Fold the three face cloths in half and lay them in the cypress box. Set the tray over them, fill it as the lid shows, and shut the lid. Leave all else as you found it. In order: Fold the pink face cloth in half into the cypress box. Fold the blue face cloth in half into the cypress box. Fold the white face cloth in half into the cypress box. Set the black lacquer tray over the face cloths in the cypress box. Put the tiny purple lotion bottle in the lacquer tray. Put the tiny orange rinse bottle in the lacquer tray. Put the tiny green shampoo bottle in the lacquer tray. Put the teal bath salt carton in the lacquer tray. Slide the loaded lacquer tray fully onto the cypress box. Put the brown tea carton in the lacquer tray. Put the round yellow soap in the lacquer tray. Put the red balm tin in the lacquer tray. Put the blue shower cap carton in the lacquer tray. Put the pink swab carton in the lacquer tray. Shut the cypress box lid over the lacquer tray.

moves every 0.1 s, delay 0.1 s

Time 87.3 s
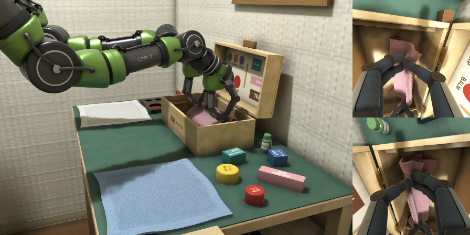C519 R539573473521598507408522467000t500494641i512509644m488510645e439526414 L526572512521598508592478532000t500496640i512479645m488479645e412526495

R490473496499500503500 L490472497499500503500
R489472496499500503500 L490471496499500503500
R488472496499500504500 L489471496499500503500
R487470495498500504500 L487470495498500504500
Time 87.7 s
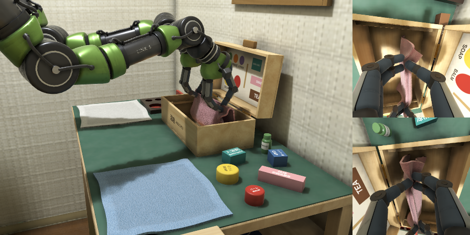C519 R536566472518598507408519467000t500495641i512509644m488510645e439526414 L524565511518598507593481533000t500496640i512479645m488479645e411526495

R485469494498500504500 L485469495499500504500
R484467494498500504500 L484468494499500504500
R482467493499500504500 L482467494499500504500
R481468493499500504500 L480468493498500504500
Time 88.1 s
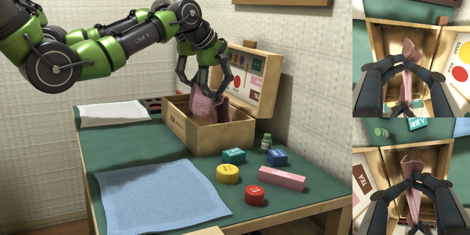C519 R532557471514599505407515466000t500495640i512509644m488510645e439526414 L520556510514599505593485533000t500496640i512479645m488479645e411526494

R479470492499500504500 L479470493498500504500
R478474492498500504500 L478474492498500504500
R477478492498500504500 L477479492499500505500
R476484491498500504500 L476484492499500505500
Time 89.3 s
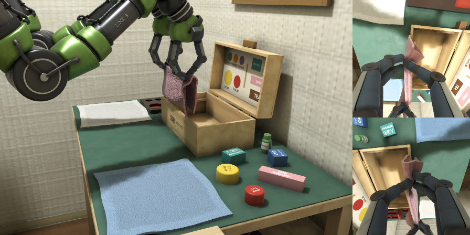C519 R511542463502600500406502466000t500495640i512509644m488510645e433530412 L498542502502600501594498533000t500496640i512479645m488479645e405529492

R484509494 L484509494i500522492
R487511495 L487511495
R489513496 L489512496
R491511497 L491511497
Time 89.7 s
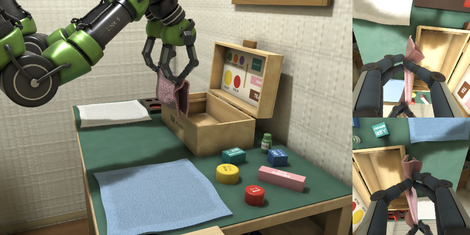C519 R505545461501600500406501466000t500495640i512509644m488510645e428532409 L493545500500600500594500534000t500496640i512479645m488479645e400532492

R493510497 L493510498
R495506498
L497503499
hold
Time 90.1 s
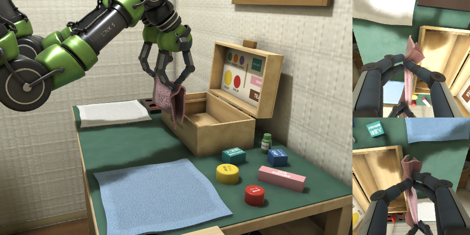C519 R503548460501600500406501466000t500495640i512509644m488510645e426533408 L491548500500600500594500534000t500496640i512479645m488479645e398533492

hold
hold
hold
hold
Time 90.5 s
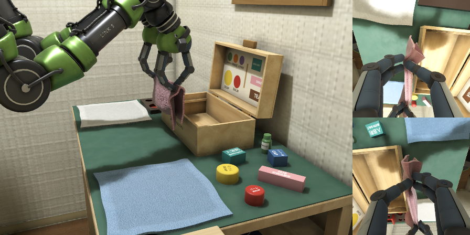C519 R503549460500600500406501466000t500495640i512509644m488510645e426534408 L491548500500600500594500534000t500496640i512479645m488479645e397533491

R499502500 L499502500
R499504500 L499505500
R500507500 L499507500
R500508500 L499508500
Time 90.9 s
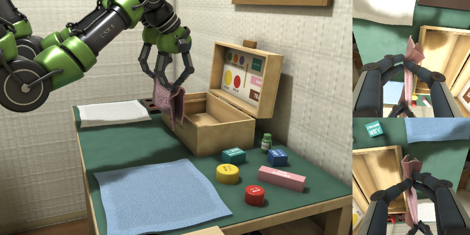C519 R503549460500600500406500466000t500495640i512509644m488510645e425534408 L491549500500600500594500534000t500496640i512479645m488479645e397533491

R500509500 L499509500
R500510500 L500510500
R500510500 L500510500
R501510500 L501510501
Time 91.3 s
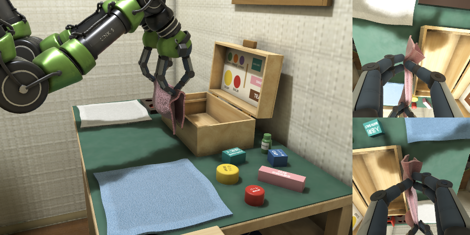C519 R503552460500600500406500466000t500495640i512509644m488510645e425534407 L491552500500600500594500534000t500496640i512479645m488479645e396534491

R501510500 L501510501
R502510500 L502510501
R502511500 L502510501
R502511500 L502510501
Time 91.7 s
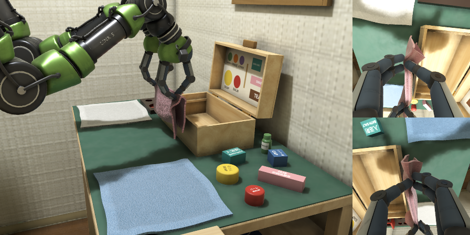C519 R504555461500600500406500466000t500495640i512509644m488510645e424534406 L491555500500600500594500534000t500496640i512479645m488479645e395534492

R503511501 L503510501
R505510502 L505511502
R507510503 L507510503
R509509503 L509510504
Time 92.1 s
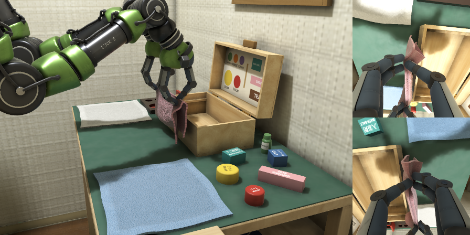C519 R505559461500600500406500466000t500495640i512509644m488510645e424534406 L492558500500600500594500534000t500496640i512479645m488479645e395534492

R511509504 L511509504
R512509504500500500500 L512509504
R512508504 L512509504
R512508504 L512508505
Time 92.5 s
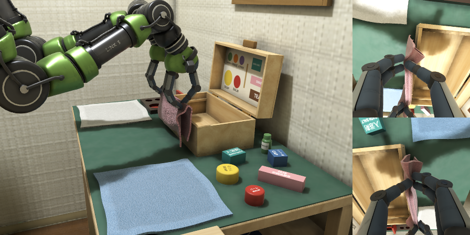C519 R508562462500600500406500466000t500495640i512509644m488510645e426534407 L496562502500600500594500534000t500496640i512479645m488479645e397533492

R513508504 L512507505
R513507505 L513506505
R514506505 L513506505
R514505505 L514505505
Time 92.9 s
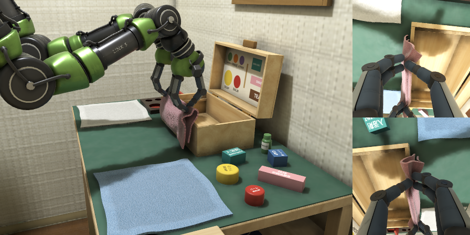C519 R513565464500600500406500466000t500495640i512509644m488510645e429532409 L500565503500600500594500534000t500496640i512479645m488479645e401532493

R515504505 L515505505
R515504505 L515505505
R515505505 L515505505
R514506505 L514505505
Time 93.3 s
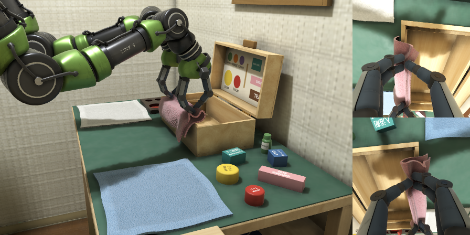C519 R517566465500600500406500466000t500495640i512509644m488510645e432531411 L505566505500600500594500534000t500496640i512479645m488479645e404530493

R514507505 L513507505
R512508504 L512508505
R512509504 L512509505
R511510504 L511511504
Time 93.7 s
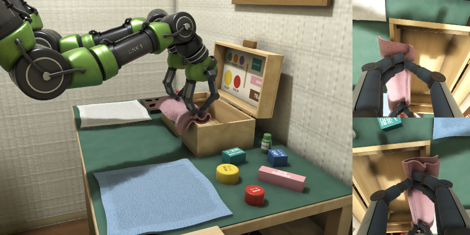C519 R522569467500600500406500466000t500495640i512509644m488510645e435529412 L509568506500600500594500534000t500496640i512479645m488479645e407528494

R511512504 L511511504
R510512504 L510512504
R510513503 L509513504
R509513503500500499500 L509513504500500499500
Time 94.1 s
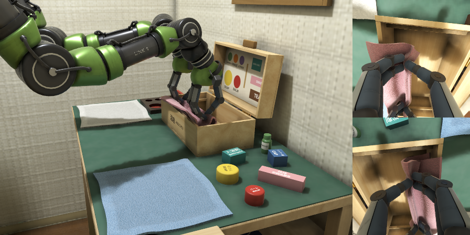C519 R526573469500600500406500466000t500495640i512509644m488510645e438527414 L513573508500600500594500534000t500496640i512479645m488479645e411526495

R508514502501500498500 L508514503501500498500
R508514503501500497500 L508514503501500497500
R507514502501500497500 L507514502501500496500
R507513502501500496500 L506513502501500496500
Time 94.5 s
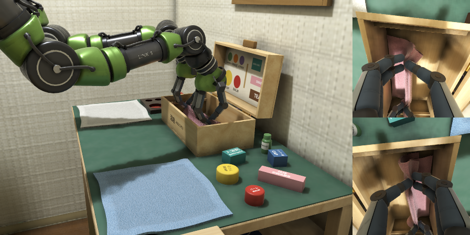C519 R529577469501600501406501466000t500495640i512509644m488510645e439526414 L516577509501600500594499534000t500496640i512479645m488479645e412525495

R506512502502500496500 L506512503502500496500
R506511502502500495500 L506511503502500495500
R506510502502500494500 L507510502502500494500
R506509502502500493500 L506509502502500493500
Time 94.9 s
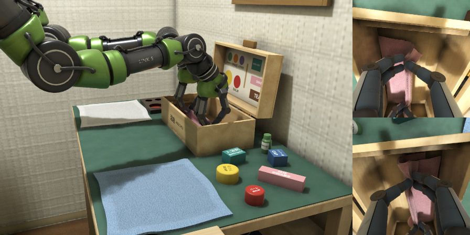C519 R531581470505600502406505466000t500495640i512509644m488510645e440526415 L518581510505600502594494534000t500496640i512479645m488479645e412525495

R506508503502500493500 L506508502503500493500
R507506503503500493500i500480491 L506506503503500493500
R507504502503500493500 L507504502502500493500
R507503502503500493500 L507502503502501493500
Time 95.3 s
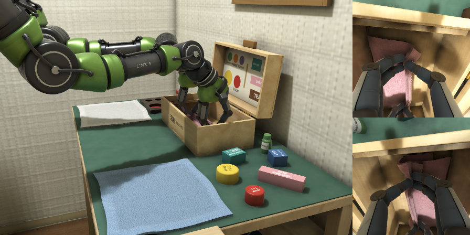C519 R533584471512599504407513466000t500495640i512509644m488510645e438526414 L521584510512599504593487533000t500496640i512479645m488479645e411526495

R506502502502500494500t500521488i500480490m500479490 L507501502502500494500
R506501502502500494500t500521487 L506500503502500494500t500479485
R506500502502500494500 L506500502502500494500
R506500502502500494500t500522487m500479489 L506500503503500494500m500521492
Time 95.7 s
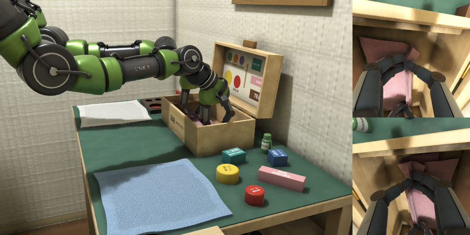C519 R536585472519598507408520467000t500494641i512509645m488510645e438527414 L524584511519598507592479533000t500496641i512479645m488479645e410526495

R507499502502500494500 L506500502502500494500
R506499502502500494500 L506500502502500494500
R506499502502500495500 L506500502502500495500
R506500502502500495500 L505500502502500495500
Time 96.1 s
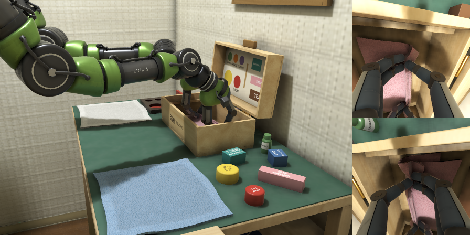C519 R538585473524597509409526467000t500494641i512509645m488510645e437527413 L526584512525597509591474532000t500496641i512479645m488480645e410527494

R506499502502500495500 L505499502502500495500
R506499502 L505499502
R505499502501500496500 L505499502501500496500
R504499502501500496500 L505499502501500496500
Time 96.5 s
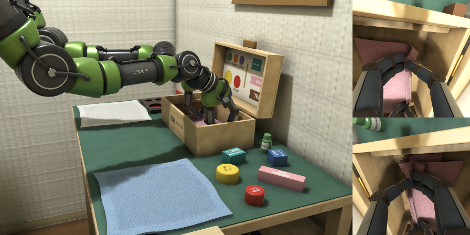C519 R540585474529595511411531468000t500494641i512509645m488510645e437527413 L528585513529595510590469532000t500496641i512479645m488480645e410527494

R503499501
hold
hold
hold
